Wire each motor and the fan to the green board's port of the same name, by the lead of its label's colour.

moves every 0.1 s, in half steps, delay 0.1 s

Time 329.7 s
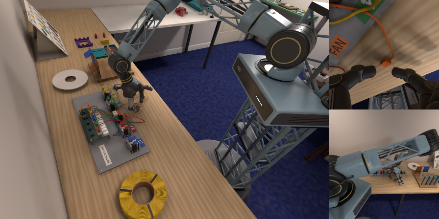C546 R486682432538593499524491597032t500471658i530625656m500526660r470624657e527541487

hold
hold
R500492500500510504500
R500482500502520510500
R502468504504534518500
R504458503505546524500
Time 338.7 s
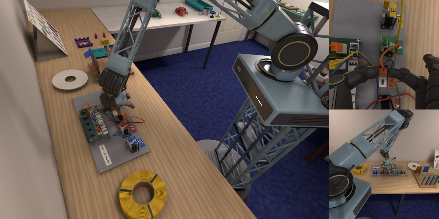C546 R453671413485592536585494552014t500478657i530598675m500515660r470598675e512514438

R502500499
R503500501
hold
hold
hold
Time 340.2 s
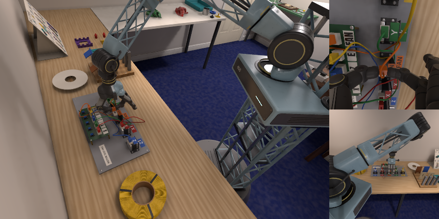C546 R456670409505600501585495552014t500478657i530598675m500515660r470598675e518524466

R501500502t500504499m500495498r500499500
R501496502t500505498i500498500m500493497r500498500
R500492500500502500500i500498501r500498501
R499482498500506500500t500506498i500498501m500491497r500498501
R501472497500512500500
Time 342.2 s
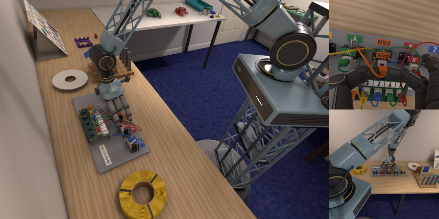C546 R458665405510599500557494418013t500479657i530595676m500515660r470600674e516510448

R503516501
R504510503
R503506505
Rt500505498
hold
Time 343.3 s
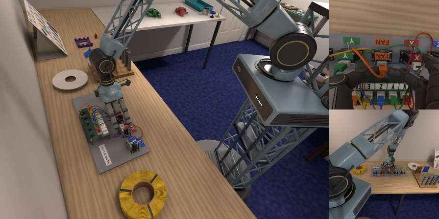C546 R457668405510600501552496414013t500479657i530595676m500515660r470595676e515511446

R498504501t500516491i500501499m500474483r500502499
R498508501t500517491i500498501r500499501
R501508502499502498500r500497501
R502506499i500498501
Rr500498501
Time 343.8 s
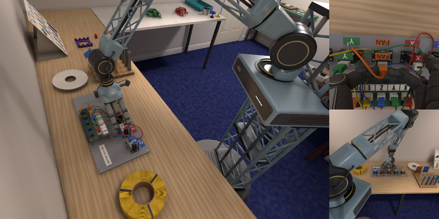C546 R457669405511599501551495414011t500480657i530597675m500514660r470597675e514513446

R500504500
hold
hold
hold
hold
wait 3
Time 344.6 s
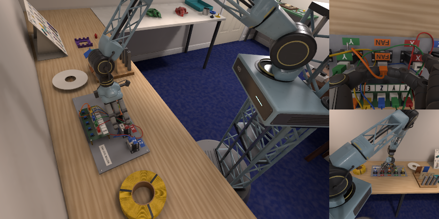C546 R457669405511599501551495414011t500480657i530595676m500514660r470595676e514513446

hold
hold
hold
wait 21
R500500500499500503500
R500498500
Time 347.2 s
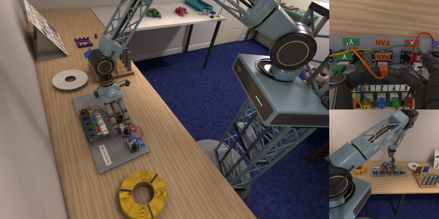C546 R457669405511599501551495414011t500480656i530595676m500515661r470595676e514513446

R501500502499500503500
R501502502499500503500
R500504500
R500504500
hold
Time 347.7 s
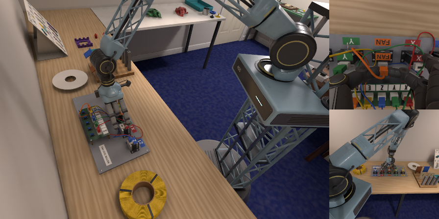C546 R457669406509600500551495414011t500480657i530595676m500515661r470595676e515513446

R501502502
hold
hold
hold
R500502500
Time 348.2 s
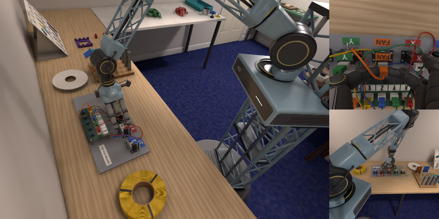C546 R457669406509600500551495414011t500480656i530595676m500515661r470595676e515513447

hold
hold
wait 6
Rt500516492m500471481
hold
R498504501
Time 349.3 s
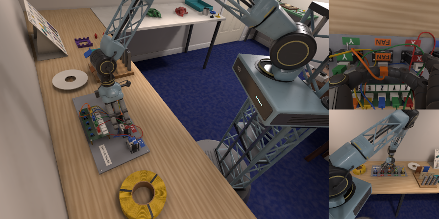C546 R457669406509600500551495414011t500481656i530595676m500515661r470595676e515513447

hold
R500506500
hold
hold
R500506500
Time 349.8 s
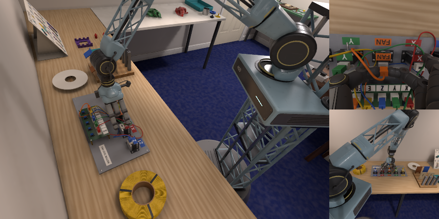C546 R457670406509600500551495414011t500481656i530595676m500515661r470595676e514513446

hold
hold
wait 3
R501502502t500514494i500499500m500474483
Rt500512495m500477485
R500498500t500511496m500479487
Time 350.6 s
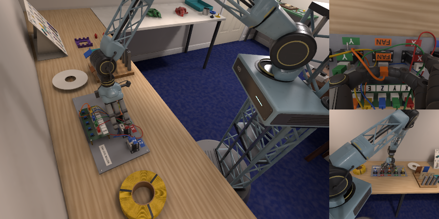C546 R457670406509600500551495414011t500481656i530594676m500515662r470595676e514513447

R500496500t500510497m500480488
R500494500t500509497m500481488
Rm500482489
hold
Rt500508497
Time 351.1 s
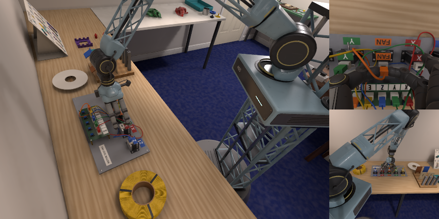C546 R457669406509600500551495414011t500481656i530595676m500516662r470595676e515512447

Ri500501500m500483489
Rm500483490
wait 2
R500500500498498501500
R498504501
R499506503
R498506501
R500506500
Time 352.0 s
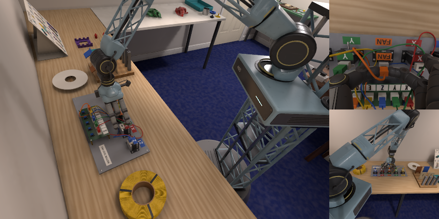C546 R457670406509600499552495415012t500481656i530595676m500516662r470595676e515513447

R500506500
hold
hold
hold
hold
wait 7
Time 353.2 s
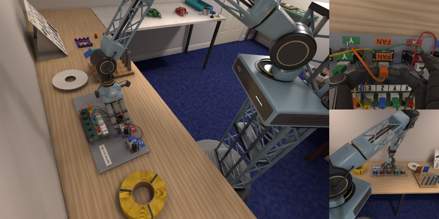C546 R457670406509600499552495415011t500480657i530595676m500515661r470595676e515513447

hold
R502500499
hold
hold
R500504500
hold
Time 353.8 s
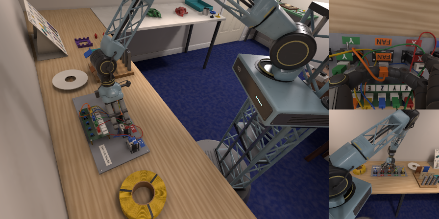C546 R457670406509600499552495415011t500480657i530595676m500515661r470595676e515513447

hold
hold
hold
hold
hold
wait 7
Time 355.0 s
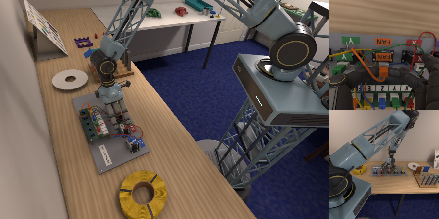C546 R457670406509600499552495415011t500480658i530595676m500515660r470595676e515513447

R500508500
R500512500t500513493i500502499m500478487r500502499
R502514499t500518490m500471481
R501516502t500518490i500501500m500470480r500501499
R501520502i500499500r500499500
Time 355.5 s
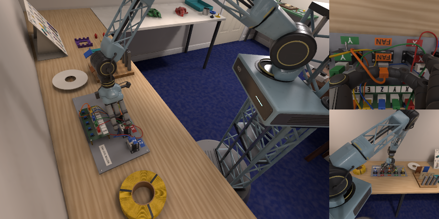C546 R457671406509600499552495415010t500481656i530596675m500515660r470596676e514514447

R501522502
R501520502
hold
R501518502500500500500
R501514502
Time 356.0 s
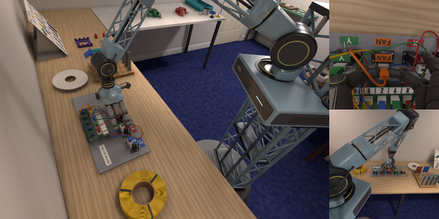C546 R457673406508600499552495415010t500481655i530597675m500515659r470595676e514515447

R501508502
R501502502
R501502502
hold
hold
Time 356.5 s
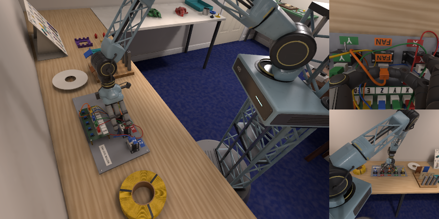C546 R457672406509600499552494415010t500481656i530596675m500515660r470595676e514515447

R500494500t500514494i500498502m500474485r500499501
R501484502t500511495m500478488
R501470502501498502500t500510496m500481490
R504458505499492503500t500509497m500483491
R514456511497478504500t500508497m500484492
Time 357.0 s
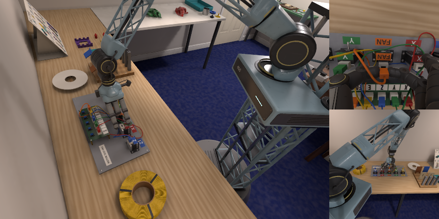C546 R457668406508600499553495415011t500480657i530595677m500515661r470594677e515512448

R524460522494464505500t500508497m500485492
R532472531490452507500t500508497m500486493
R538484537488442508500t500507497
R541496540487436506500m500487493
R539502539485436505500
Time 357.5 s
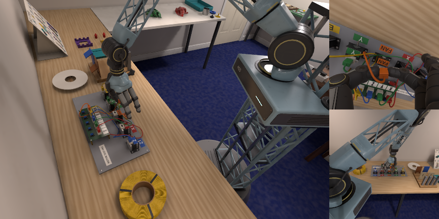C546 R465660413503600494582494443012t500480658i530594677m500515661r470594677e524505460

R538508537482438504500
R535512537482438504500
R532522536480438500500
R531528534481438498500
R530536535480440496500m500488494
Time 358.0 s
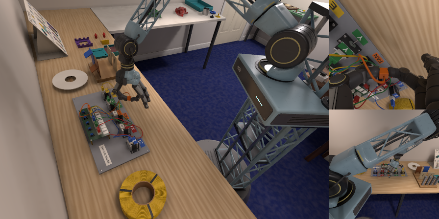C546 R474664422508598481600492498012t500480658i530594677m500515661r470594677e535515485

R526540532480440494500t500507497
R524546528480440490500
R524550526481438489500
R524552526483440488500
R524548526485444487500
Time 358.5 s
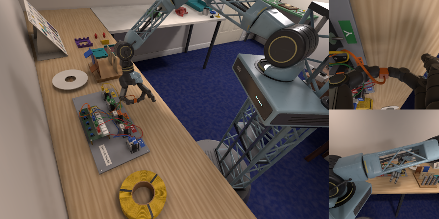C546 R481675430527592473585490552012t500480658i530594677m500515661r470594677e540540501

R518538520490456487500
R512526512493468490500
R506512504497484495500
hold
hold
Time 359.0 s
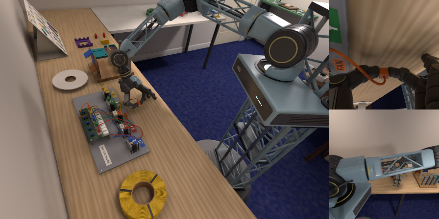C546 R485682433542587476565489575012t500480658i530594677m500515661r470594677e537555500

hold
hold
hold
R500504500
R500510500
R500518500
